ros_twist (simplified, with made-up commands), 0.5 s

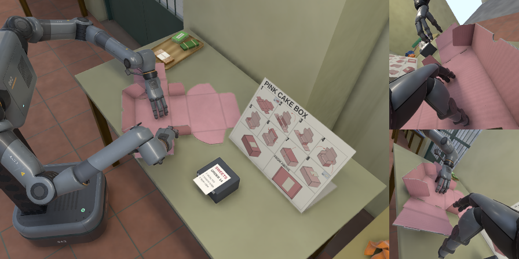R 619 -214 105, 7 20 -98, 31 93 21, 96, tips 17 -13 122, 29 104 124, 6 104 125, -17 100 123. L 583 78 17, 4 -2 -100, -28 96 -3, 95, tips 17 9 122, 29 -102 124, 6 -103 125, -18 -103 121. Base. Camera 655 -960 1107, 7 63 -77, 99 -10 0

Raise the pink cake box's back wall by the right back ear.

right_twist: {linear: {x: -0.029, y: 0.052, z: 0.019}, angular: {x: -0.29, y: 0.04, z: 0.11}}
right_gripper: {position: 0.072}
right_thumb: {thumb_x: 0.000, thumb_y: 0.034, thumb_z: 0.001}
right_index: {index_x: -0.002, index_y: -0.033, index_z: 0.002}
right_middle: {middle_x: 0.000, middle_y: -0.028, middle_z: 0.000}
right_ring: {ring_x: 0.002, ring_y: -0.023, ring_z: -0.003}
left_twist: {linear: {x: 0.000, y: 0.000, z: 0.000}, angular: {x: 0.00, y: 0.00, z: 0.00}}
left_gripper: {position: 0.080}
left_thumb: {thumb_x: 0.000, thumb_y: 0.000, thumb_z: 0.000}
left_index: {index_x: 0.000, index_y: 0.000, index_z: 0.000}
left_middle: {middle_x: 0.000, middle_y: 0.000, middle_z: 0.000}
left_ring: {ring_x: 0.000, ring_y: 0.000, ring_z: 0.000}
cmd_vel: {linear: {x: 0.000, y: 0.000}, angular: {z: 0.000}}
